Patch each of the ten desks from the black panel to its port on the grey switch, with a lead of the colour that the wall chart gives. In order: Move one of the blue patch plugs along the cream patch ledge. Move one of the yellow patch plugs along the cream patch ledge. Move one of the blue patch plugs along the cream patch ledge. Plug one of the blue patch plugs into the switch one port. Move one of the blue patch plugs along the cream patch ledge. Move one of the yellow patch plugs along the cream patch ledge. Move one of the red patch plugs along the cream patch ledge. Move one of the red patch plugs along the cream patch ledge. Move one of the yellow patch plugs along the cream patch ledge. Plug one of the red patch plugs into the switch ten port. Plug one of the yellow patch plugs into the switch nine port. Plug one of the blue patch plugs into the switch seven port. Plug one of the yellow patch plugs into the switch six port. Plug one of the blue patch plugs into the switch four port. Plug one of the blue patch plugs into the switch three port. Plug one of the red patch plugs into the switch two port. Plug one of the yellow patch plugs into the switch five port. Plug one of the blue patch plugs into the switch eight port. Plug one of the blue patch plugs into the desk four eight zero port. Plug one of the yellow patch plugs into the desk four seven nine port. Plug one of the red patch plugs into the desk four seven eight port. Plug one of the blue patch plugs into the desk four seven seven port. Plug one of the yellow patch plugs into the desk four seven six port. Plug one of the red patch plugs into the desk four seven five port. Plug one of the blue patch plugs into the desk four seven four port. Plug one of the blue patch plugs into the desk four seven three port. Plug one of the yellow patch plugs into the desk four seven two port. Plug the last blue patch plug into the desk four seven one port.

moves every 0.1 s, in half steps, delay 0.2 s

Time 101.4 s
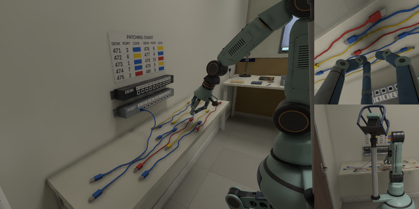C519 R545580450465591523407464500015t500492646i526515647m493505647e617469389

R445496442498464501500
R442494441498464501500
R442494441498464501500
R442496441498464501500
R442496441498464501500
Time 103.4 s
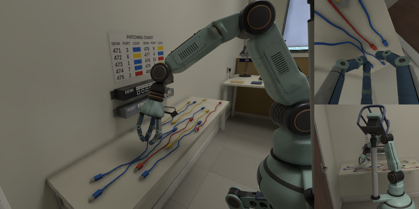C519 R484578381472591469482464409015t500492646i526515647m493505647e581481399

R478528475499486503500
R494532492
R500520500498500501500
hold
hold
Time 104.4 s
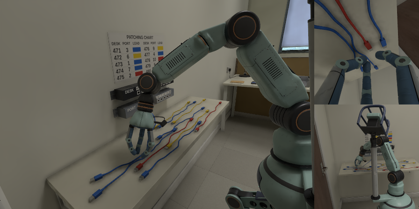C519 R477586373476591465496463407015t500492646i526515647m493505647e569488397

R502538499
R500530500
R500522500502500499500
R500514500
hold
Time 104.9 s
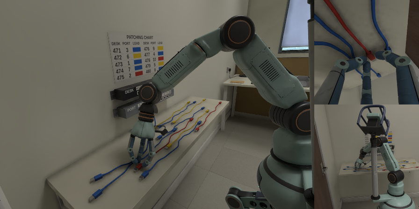C519 R477595372476591466496464407015t500492646i526515647m493505647e565490397

R500502500
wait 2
Rt500500501i492496500
Ri489494499
Ri483491493
Ri483490491
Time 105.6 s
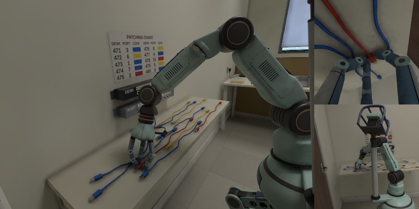C519 R477596372477591466496465407014t500492646i525514647m493505647e564491397

Ri484490491m501499500
Rt500500499i485488490m503499499
Rt500501498i486487490m505500499
Rt500503498m506501499
Rt500505498m507503499
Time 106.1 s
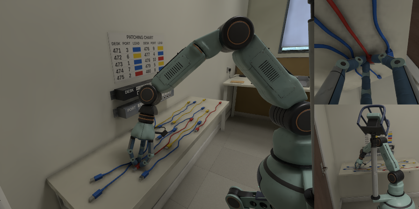C519 R477596372477591466496464407009t500491647i515511644m491503647e565491397

Rt500507497m508505498
hold
hold
R500498500
R499494498
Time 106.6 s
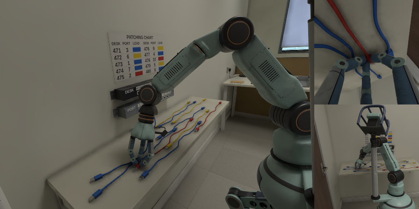C519 R477596372476591466496464407008t500490647i516509644m493503647e565491397

R498488495
R492484488
R484484474500502500500
R474488461
R468496453499502503500
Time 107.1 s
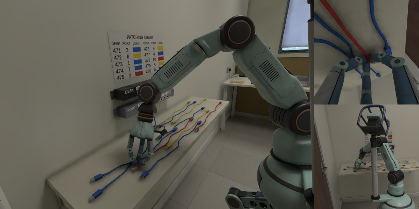C519 R476594371477591466496464407008t500490647i516509644m493503647e565491396

R466506449
R470512452498502501500
R476516462
R486514480
R495510494
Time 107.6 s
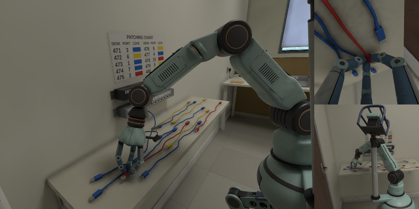C519 R468593359476591466494464407008t500490647i516509644m493503647e559495391

R500508500
hold
hold
hold
Rt500504499i508505498m500501499
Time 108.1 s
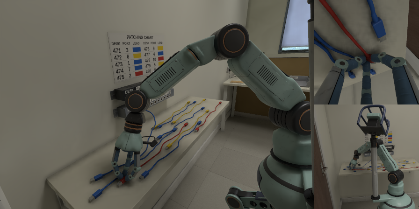C519 R467596356475591466494464407008t500490647i517509644m493504647e557497390

Rt500505499
Rt500506499i508504498m499501499
Rt500503499i509505498
Rt500499500i506503502m500499500
Rt500498500i501501504m501498500
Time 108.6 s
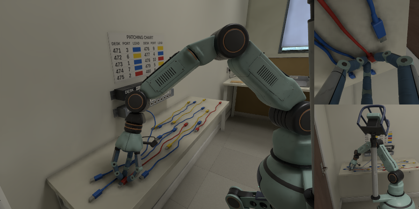C519 R467596356475591466494464407014t500494647i526514641m492506646e557497390

Ri497499503
Rt500499500i497499503
hold
hold
hold
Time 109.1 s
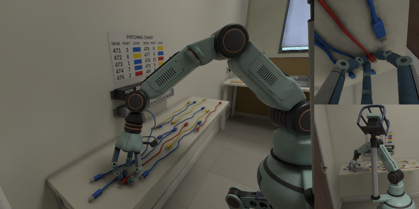C519 R467596356475591466494464407016t500492647i527515646m493505647e557497390

R500486500
R501472502
R507460506
R514454516
R530460537
R547472555
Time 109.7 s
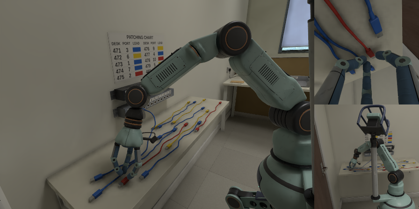C519 R467591357475591466494464407015t500492647i526515647m493505647e560495390

R559482568
R562486573500500500500
R563488577
R565486576
R564486574
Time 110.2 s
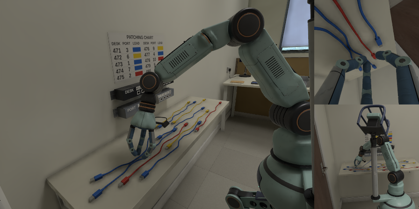C519 R480583372474590466494463407015t500492647i526515647m493505647e572485397

R565488576
R565488576
R562490575
R556498565
R543510551
